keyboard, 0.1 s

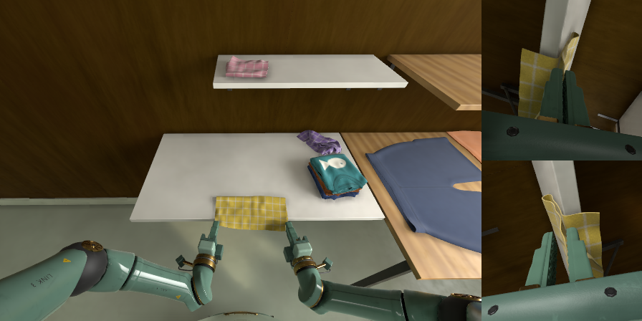R 171 669 282, -14 21 97, 1 98 -22, 13. L -89 669 289, 14 21 97, 1 -98 21, 2. Base. Head 0 48. Camera 1444, 0 74 67, 100 0 0

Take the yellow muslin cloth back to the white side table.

L> x2
